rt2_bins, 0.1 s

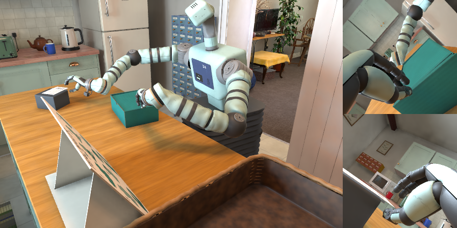R 759 -322 86, 64 -52 -56, 33 -47 82, 30, tips 13 18 104, 17 60 105, 3 60 106. L 512 149 109, 6 -53 -85, -9 84 -53, 3, tips 13 -32 104, 18 -47 105, 3 -47 106. Base. Camera 825 1113 522, -39 -82 -41, -90 43 -1

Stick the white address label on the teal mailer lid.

0 132 124 126 127 128 128 159 128 128 128 128 128 128 128 128 128 128 128 128 128 128 128 248 128 128 128 128 128 128 128 128 128 128 128 128
